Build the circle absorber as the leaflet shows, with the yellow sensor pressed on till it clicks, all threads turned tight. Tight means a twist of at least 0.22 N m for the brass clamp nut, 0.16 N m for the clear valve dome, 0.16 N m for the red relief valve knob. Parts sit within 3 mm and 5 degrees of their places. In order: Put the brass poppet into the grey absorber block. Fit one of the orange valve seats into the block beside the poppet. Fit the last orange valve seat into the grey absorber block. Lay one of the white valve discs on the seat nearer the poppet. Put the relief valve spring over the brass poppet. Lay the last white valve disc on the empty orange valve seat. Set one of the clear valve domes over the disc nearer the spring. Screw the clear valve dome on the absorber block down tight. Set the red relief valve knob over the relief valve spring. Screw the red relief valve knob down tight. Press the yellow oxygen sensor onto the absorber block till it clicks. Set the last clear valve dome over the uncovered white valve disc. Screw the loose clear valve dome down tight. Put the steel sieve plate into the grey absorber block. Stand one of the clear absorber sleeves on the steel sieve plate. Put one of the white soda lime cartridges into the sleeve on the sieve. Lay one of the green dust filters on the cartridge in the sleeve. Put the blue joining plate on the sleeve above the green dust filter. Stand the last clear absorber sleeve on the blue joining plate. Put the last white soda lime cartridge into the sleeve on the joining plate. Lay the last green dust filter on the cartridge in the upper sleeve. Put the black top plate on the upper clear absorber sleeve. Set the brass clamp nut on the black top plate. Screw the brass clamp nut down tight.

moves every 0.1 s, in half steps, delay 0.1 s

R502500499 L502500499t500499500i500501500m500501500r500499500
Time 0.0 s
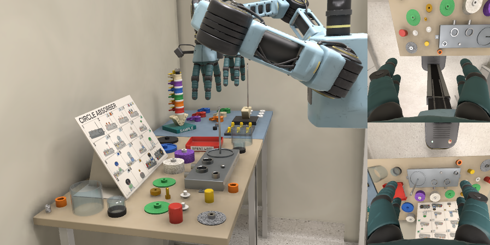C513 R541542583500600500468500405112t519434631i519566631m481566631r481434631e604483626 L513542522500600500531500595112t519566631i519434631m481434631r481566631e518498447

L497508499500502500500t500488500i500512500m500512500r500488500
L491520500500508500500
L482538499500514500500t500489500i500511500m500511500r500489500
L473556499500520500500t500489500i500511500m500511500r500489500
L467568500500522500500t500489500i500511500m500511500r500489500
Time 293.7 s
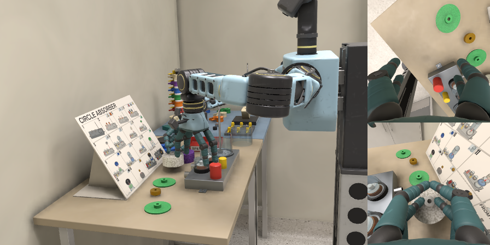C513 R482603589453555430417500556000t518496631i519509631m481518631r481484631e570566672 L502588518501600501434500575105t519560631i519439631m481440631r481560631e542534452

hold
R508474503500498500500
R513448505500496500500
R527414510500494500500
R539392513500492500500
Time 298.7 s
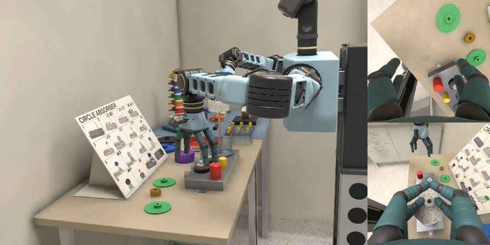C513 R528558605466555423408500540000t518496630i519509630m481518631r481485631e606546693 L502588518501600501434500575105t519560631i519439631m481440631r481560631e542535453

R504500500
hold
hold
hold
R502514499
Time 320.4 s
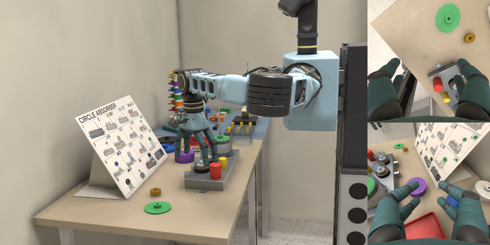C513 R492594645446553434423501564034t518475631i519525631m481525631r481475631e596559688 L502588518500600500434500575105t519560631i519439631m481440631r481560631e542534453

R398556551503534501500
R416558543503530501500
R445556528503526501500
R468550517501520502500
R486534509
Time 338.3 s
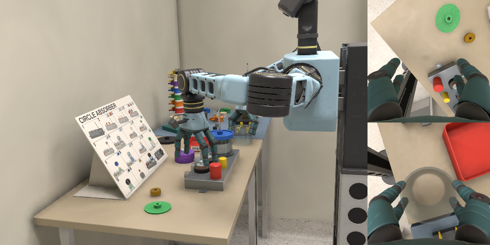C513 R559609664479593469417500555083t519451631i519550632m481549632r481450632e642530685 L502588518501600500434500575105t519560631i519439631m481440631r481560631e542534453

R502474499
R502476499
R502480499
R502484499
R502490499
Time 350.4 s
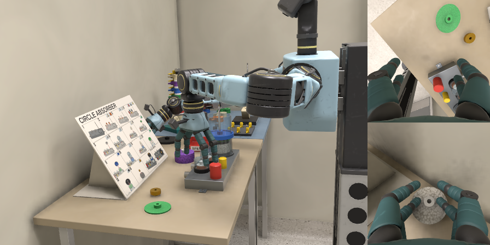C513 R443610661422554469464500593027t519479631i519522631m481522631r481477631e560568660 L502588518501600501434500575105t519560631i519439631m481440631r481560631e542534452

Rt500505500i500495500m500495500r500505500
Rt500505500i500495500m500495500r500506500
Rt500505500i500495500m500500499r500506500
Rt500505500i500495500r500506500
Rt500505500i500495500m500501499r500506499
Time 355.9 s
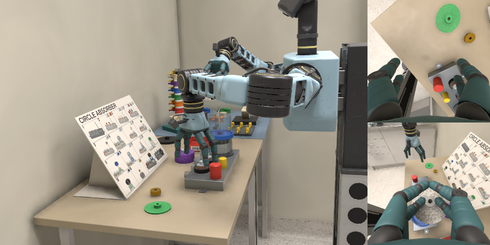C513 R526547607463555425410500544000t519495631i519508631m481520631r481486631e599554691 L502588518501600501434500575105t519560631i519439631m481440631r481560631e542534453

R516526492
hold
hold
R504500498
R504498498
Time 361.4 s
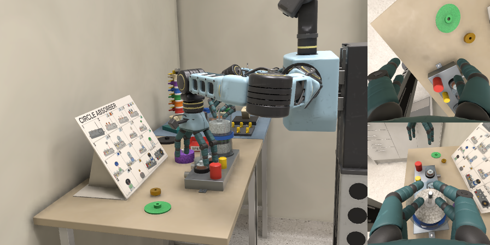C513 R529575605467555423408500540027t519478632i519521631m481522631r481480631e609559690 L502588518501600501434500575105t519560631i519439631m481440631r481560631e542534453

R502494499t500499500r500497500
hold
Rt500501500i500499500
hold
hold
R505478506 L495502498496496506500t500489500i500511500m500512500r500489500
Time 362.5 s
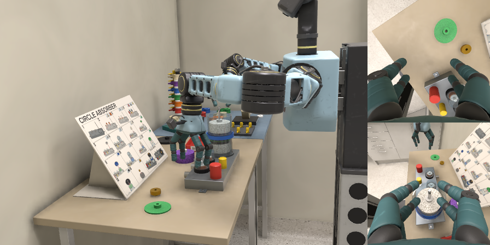C513 R533562614466556425409500541033t519475631i519524631m481524631r481475631e616550692 L496591517488599488428500570073t519543631i519454631m481457631r481545631e538532456

R529462564525520488500 L456524492469482528500t500487500i500512500m500512500r500488500
R526482561530524484500 L454524491469482528500t500488500i500512500m500512500r500488500
R521498559531526481500 L454524491468484526500t500489500i500512500m500512500r500488500
R521508559532526479500 L454524491468484526500t500495500i500511500m500505500r500490500
R518514558532526479500 L454524491467484524500t500496500i500505500m500505500r500495500e446482565
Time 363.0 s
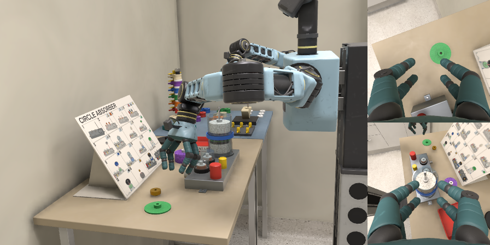C513 R538558628462574444417500556033t519475631i519524631m481524631r481475631e623541692 L486596514474589464420501560040t519527631i519471631m481472631r481529631e527528465

R518518558533526476500 L454526491467482524500t500499500m500502500
R518520558531528477500 L454524491464482523500t500495499i500506498m500508498r500494498
R516520559530528475500 L456526490464482523500t500499500i500501500m500501500r500499500
R518520558529528473500 L458532491464484521500i500502500r500499500
R517520556529528471500 L464536493465484520500
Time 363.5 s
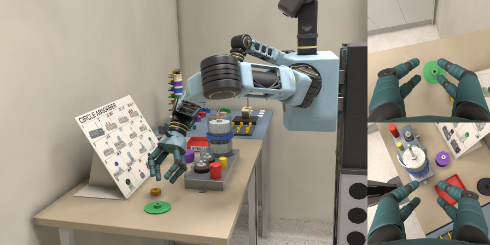C513 R541562639467588466428500569033t519475631i519524631m481524631r481475631e622541692 L477601512467574442413501550032t519524631i519475631m481477631r481524631e519527477

R517520556528528470500 L473538495468486517500t500501500
R515520557526528470500 L481538498472488515500
R515522557525528469500e461512501 L491532500477490513500
R516522554523526469500e464510499 L497526499483492510500
R515520551521524470500
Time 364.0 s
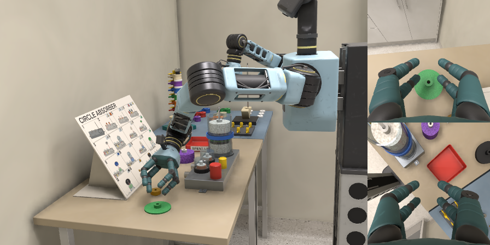C513 R545567653485598490445500584033t519475631i519524631m481524631r481475631e613545693 L471608511466555424409500541033t519525631i519475631m481475631r481525631e510533494

R514516544517520475500
R510514535514516478500e478506501
R509510524510512484500e484496499
R506506513507508490500
hold
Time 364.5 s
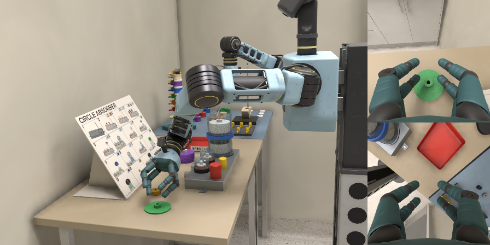C513 R547570661499600500455500589033t519475631i519524631m481524631r481475631e610546693 L471609511466553422408500540033t519525631i519475631m481475631r481525631e510534496

R503500501
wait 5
R501500497 L501500497
L500500496
hold
hold
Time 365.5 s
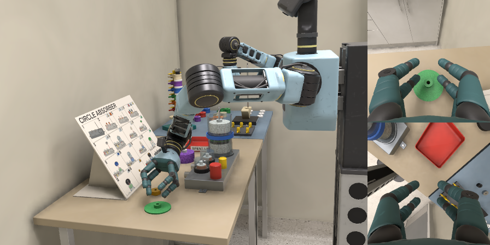C513 R547570661500600500456500590033t519475631i519524631m481524631r481475631e609546693 L471609511466553423408500540033t519525631i519475631m481475631r481525631e510534496

hold
hold
L502510499497500499500
L504522498
L504536498
L502540499
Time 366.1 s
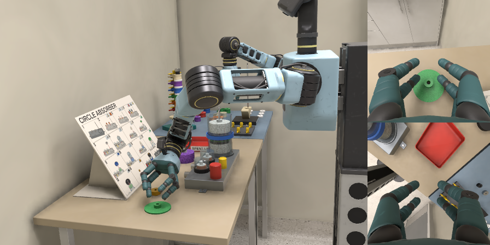C513 R547570661500600500456500590033t519475631i519524631m481524631r481475631e609546693 L471612511466552422408501540033t519525631i519475631m481475631r481525631e510536497

L502536499
L502528499
L502518499
hold
hold
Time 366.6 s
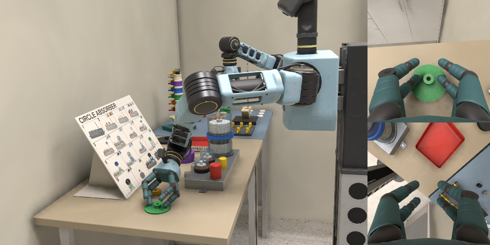C513 R547570661500600500455500590033t519475631i519524631m481524631r481475631e609545693 L471618511466552422408500540033t519525631i519475631m481475631r481525631e509539499

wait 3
L504500498
Lt500496500i500505500m500505500r500495500
hold
L501500497t500496500i500505500m500505500
Lt500496500i500505500m500505500r500495500
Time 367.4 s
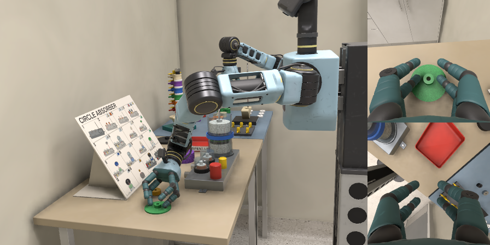C513 R547570661500600500456500590033t519475631i519524631m481524631r481475631e609546693 L471618511466552422408500540026t519522631i519479631m481478631r481523631e509539499

Lt500496500i500505500m500505500r500495500
Lt500496500i500505500m500505500r500495500
Lt500496500i500505500m500505500r500495500
Lt500496500i500505500m500501500r500495500
Lt500496500i500505500r500499500
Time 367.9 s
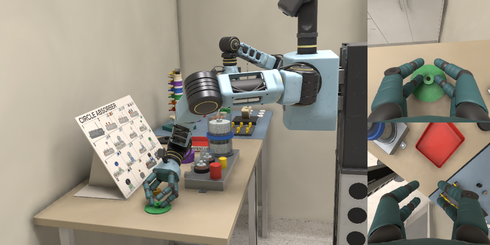C513 R547570661500600500456500590033t519475631i519524631m481524631r481475631e609546693 L471618511466552422408500540014t519516631i519485631m481482632r481518631e509539499

Lt500496500i500505500
Lt500496500i500505500
Lt500496500i500505500
Lt500496500i500505500
Lt500496500i500504500
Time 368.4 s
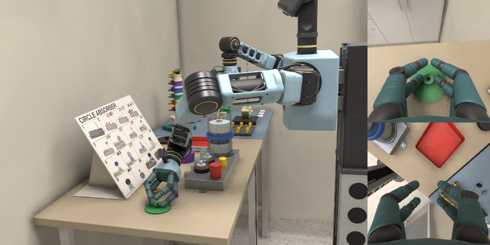C513 R547570661500600500455500590033t519475631i519524631m481524631r481475631e609546693 L471618511466552422408500540003t519511631i519491631m481482632r481518631e509539499

Lt500496500i500503500
Li500501499m500502499
Lt500498499i500505497m500507498r500494498
hold
Lt500497498i500507497m500507498r500493498
L502498499t500497499i500506498
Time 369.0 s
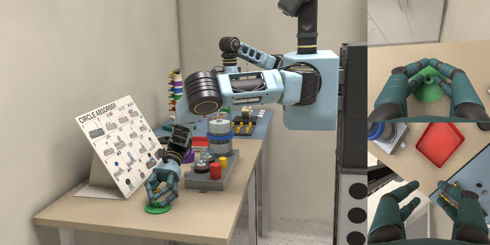C513 R547570661500600500456500590033t519475631i519524631m481524631r481475631e609546693 L471618511466552422408500540000t519507631i519494631m481483631r481517631e509539499

L502494499
L502490499
L501486497
L503480497
L501474497
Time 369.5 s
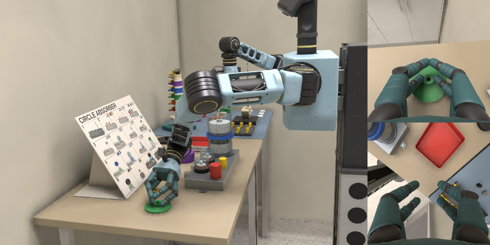C513 R547570661500600500456500590033t519475631i519524631m481524631r481475631e609546693 L471616511466552422408501540000t519507631i519495631m481483631r481517631e509538498

L502472499
L502476499
L502480499t500498499i500505498
L502484499
hold
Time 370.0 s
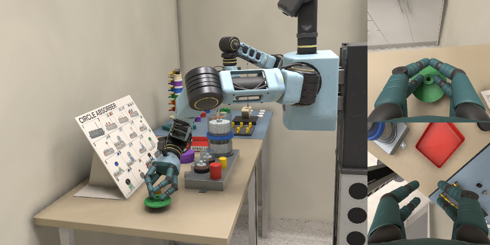C513 R547570661500600500456500590033t519475631i519524631m481524631r481475631e609546693 L471611511466553422408500540000t519508631i519495631m481483631r481517631e510535496

hold
hold
Li500504498
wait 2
L506480504500508500500
L511460515500518500500
L524438533500530500500
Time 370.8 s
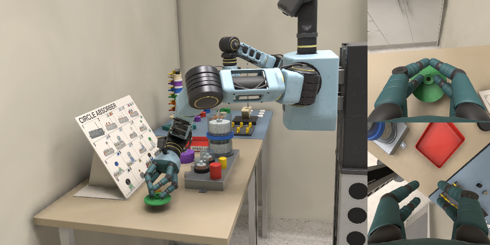C513 R547570661500600500455500590033t519475631i519524631m481524631r481475631e609546693 L472610511466552422409501541000t519508631i519495631m481483631r481517631e510535496

L534426550500538500500t500498499
L542422562500544500500
L545424569500546500500
L548428575500546500500e510450513
L549430577500546500500
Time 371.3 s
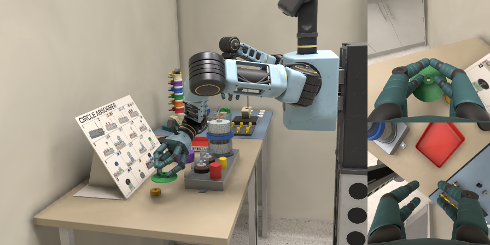C513 R547570661500600500456500590033t519475631i519524631m481524631r481475631e609546693 L479594523444553436425500566000t519508631i519495631m481483631r481517631e512523494

L550432578500546500500
L552434579500546500500
L552436579500548500500
L553438581500548500500e513454529
L551442582500548500500t500498499e522438538
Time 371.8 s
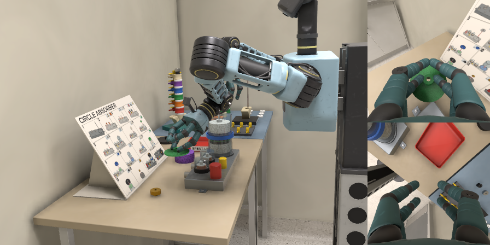C513 R547570661500600500456500590033t519475631i519524631m481524631r481475631e609546693 L489581540426553458451500587000t519508631i519495631m481483631r481517631e515514498

L552444584500546500500e524438542
L553446586500546500500i500503498e523446536
L553448586500546500500
L554450588500548500500
L554452588500548500500t500499499
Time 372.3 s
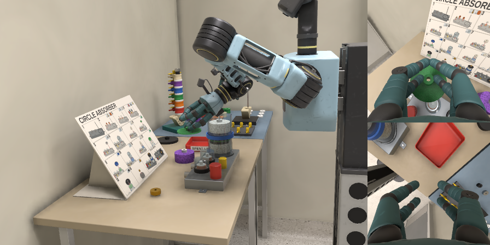C513 R547570661500600500456500590033t519475631i519524631m481524631r481475631e609546693 L499569559416553485482500598000t519508631i519495630m481483631r481517631e519503505

L555456589500548500500
L555458589500548500500
L555462591502548499500
L556464593502548499500
L556466593502548499500
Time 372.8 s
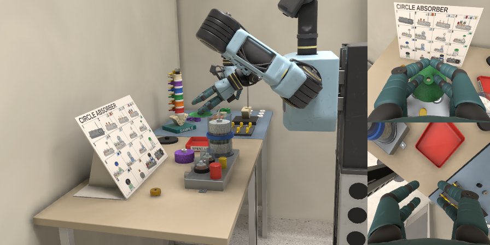C513 R547570661500600500456500590033t519475631i519524631m481524631r481475631e609546693 L509561576416553510513501599000t519508630i519495630m481483631r481517631e521500510

L556470593502550499500t500498499e510488526
L555474596502550499500i500504499
L554482594502548499500
L551494587502544499500
L544506572502538499500
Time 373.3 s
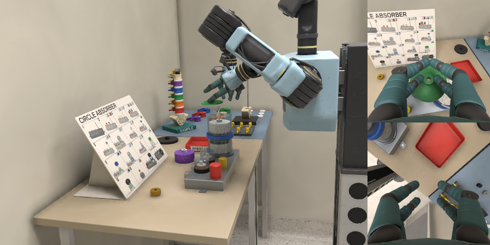C513 R547570661500600500455500590033t519475631i519524631m481524631r481475631e609546693 L522555598425553540548501588000t519508630i519495630m481483631r481517631e523498518

L532520549502530499500
L518528529502520499500
L510524511500512500500
hold
R503498497
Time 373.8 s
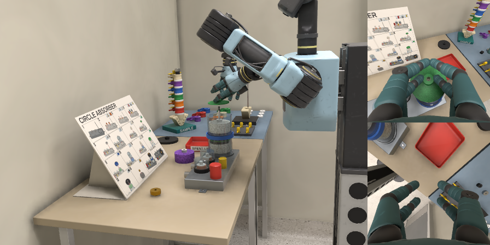C513 R547570661500600500456500590033t519475631i519524631m481524631r481475631e609546693 L527559607433553552562500579000t519508630i519495631m481483631r481517631e522500522

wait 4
L501500497
hold
hold
hold
Li500503498
hold
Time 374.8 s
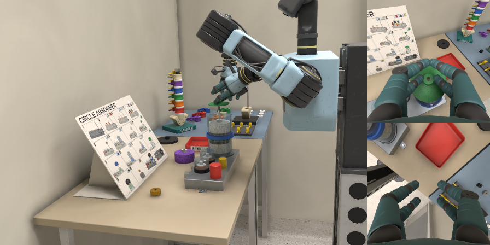C513 R547570661500600500456500590033t519475631i519524631m481524631r481475631e609546693 L527560607434553553562500578000t519508630i519495630m481483631r481517631e522500522

hold
hold
Li500503499
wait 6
L501500497502500499500
hold
L501504497503500501500
L503508497
L503512497
L503514497
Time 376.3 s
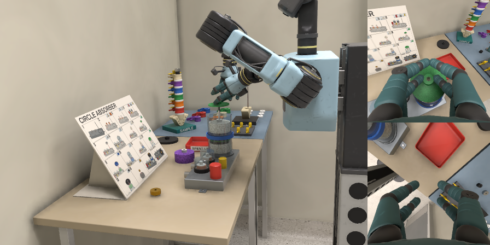C513 R547570661500600500455500590033t519475631i519524631m481524631r481475631e609546693 L527561607433552553562500578000t519508630i519495630m481483631r481517631e522501522

L501514497
L501514497
L501514497
L501514497
L501514497
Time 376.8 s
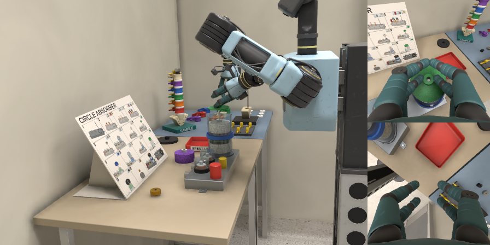C513 R547570661500600500456500590033t519475631i519524631m481524631r481475631e609546693 L527564607433552553562500578000t519508630i519495630m481483631r481517631e521502524

L503514497
L503514497
L503514497
L502514499
L501514497
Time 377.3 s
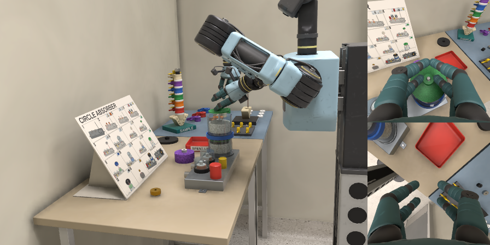C513 R547570661500600500456500590033t519475631i519524631m481524631r481475631e609546693 L527567607433552553562500578000t519508630i519495630m481483631r481517631e521503525

L501512497i500504498
L501512497
L501512497
L501514497e501502506
L503514497i500504499e501502506
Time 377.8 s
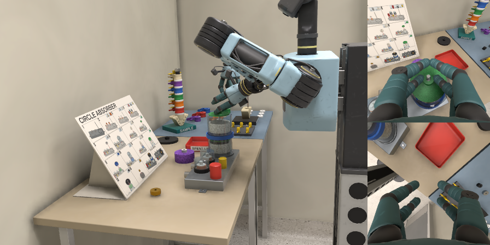C513 R547570661500600500456500590033t519475631i519524631m481524631r481475631e609546693 L527570607433552553562500578000t519508630i519495630m481483631r481517631e520505527

L503514497e501502506
L504514498
L501514497
L501512497
L501508497
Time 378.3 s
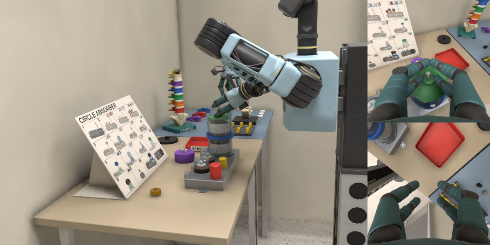C513 R547570661500600500456500590033t519475631i519524631m481524631r481475631e609546693 L527573607433552553562500578000t519508630i519495631m481483631r481517631e520505529

L501506497i500503498
L501504497
hold
hold
hold
hold
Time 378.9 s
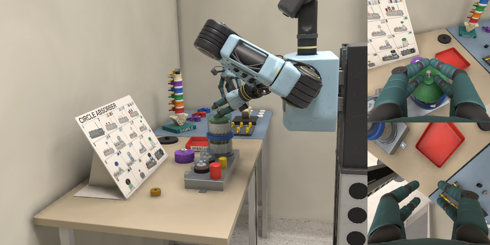C513 R547570661500600500456500590033t519475631i519524631m481524631r481475631e609546693 L527574607433552553562500578000t519508630i519495630m481483631r481517631e520506529

Lt500498500i500503499
Lt500503500i500496500m500503499r500498499
Lt500512501i500486501m500497500r500504500
Lt500517501i500480501m500493500r500507500
Lm500492500r500507500
hold
Lt500502500m500497500
hold
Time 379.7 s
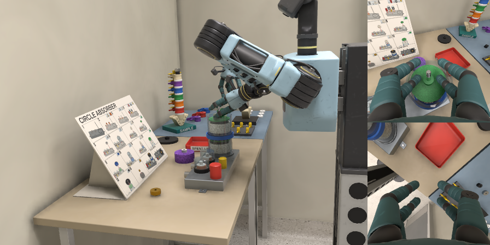C513 R547570661500600500456500590033t519475631i519524631m481524631r481475631e609546693 L527574607433552553562500578033t519525631i519476631m481476631r481524631e520506529

hold
hold
R483506506498504505500i500501500m500501500 L503474497i500501500
R460516514493510514500 L503448497
R432528525489516523500 L499422494498492496500
R414538533486520531500 L497414488497484495500
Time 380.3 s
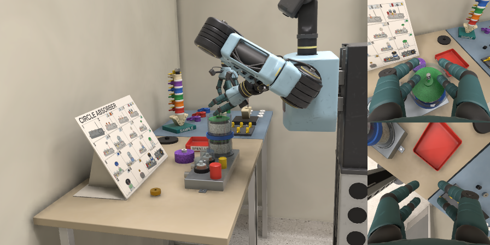C513 R543572663496600498458500591033t519475631i519525631m481525631r481475631e609547693 L527570607433552553562500578033t519525631i519475631m481475631r481525631e520505528

R401542539486522537500 L495428476495472489500
R396544542488524541500e511508499 L493452461491464486500
R396544542491526542500 L490476450491458485500
R396546542491526542500 L487490444492454484500
R395546540491526542500 L484496441492454484500
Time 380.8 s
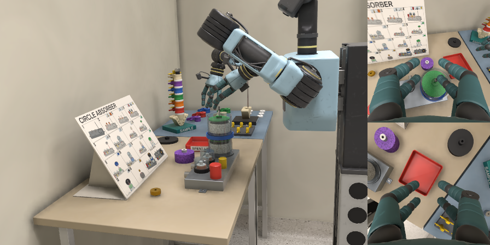C513 R522581671470595492474500597034t519475631i519525631m481525631r481475631e610549692 L525558601429560535544499590033t519525631i519476631m481475631r481525631e523499523

R393546541492524544500 L484502441494454483500
R393544541494524545500 L484504441494454483500
R395546540496526544500 L484506441496452482500e499502487
R395546540498526543500 L486506441498452481500
R395548540498526543500 L486506441498454481500
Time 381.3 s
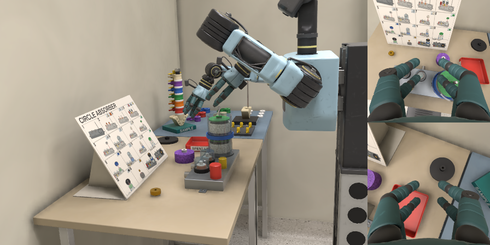C513 R499591680443582495491500600034t519475631i519525631m481525631r481475631e606555691 L522559588430571509512499599033t519525631i519476631m481475631r481525631e522499521

R396548537500524544500 L486506441500454480500
R400552535502524543500 L484508441500454480500e498498472
R411554532503524540500 L484508441502454481500e505490467
R428554525503520536500 L484506441502454481500e505492463
R452550516503516530500 L484506441505454482500e499502459
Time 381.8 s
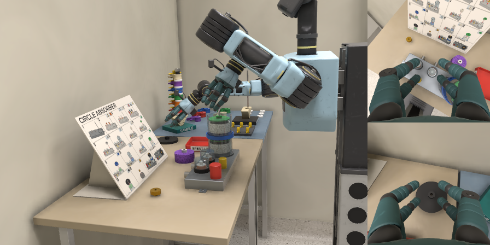C513 R477602689421561507509500600034t519475631i519525631m481525631r481475631e597568685 L518561575443581486476499597033t519525631i519476631m481475631r481525631e522499513

R473544508504512522500 L484506441505454482500
R488528503 L483506440508454483500
L483506440508454483500
R499504498 L483506440510454484500
L485508439510456484500
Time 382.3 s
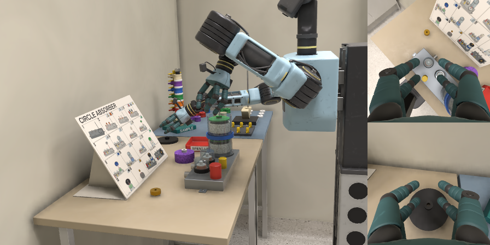C513 R473608691416554512515500599034t519475631i519525631m481525631r481475631e595573683 L514563563460588475446499584033t519525631i519476631m481475631r481525631e520502503

L485508439511456486500
L485508439511456486500
L483508440514454487500
L483508440514454487500
L483508440515454489500
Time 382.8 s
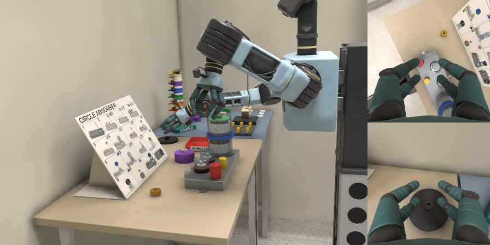C513 R473609691416553513515500599034t519475631i519525631m481525631r481475631e595573683 L511565551478594473422500562033t519525631i519476631m481475631r481525631e521508489

L485508439515454489500
L485510439515454491500e524528432
L485510439516456492500
L485510439517456494500
L485510439517456494500
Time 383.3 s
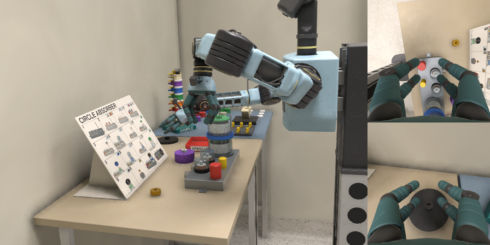C513 R473608691416553513515500599034t519475631i519525631m481525631r481475631e595573683 L507567538493598480406500534033t519525631i519476631m481475631r481525631e526514474

L485510439516454497500
L485510439516454497500
L488510440517454499500
L488510440518456501500
L488510446516460501500
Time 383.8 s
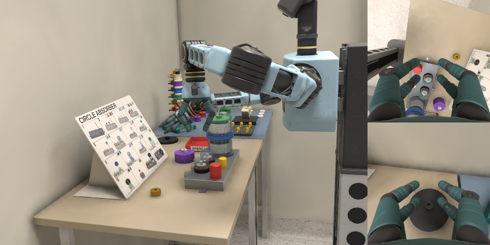C513 R473608691416553513515500599034t519475631i519525631m481525631r481475631e595573683 L504569526500600492400500501033t519525631i519476631m481475631r481525631e534524460

L489508452513464500500
L492506464512472501500
L496504471507478501500
L499502483
hold
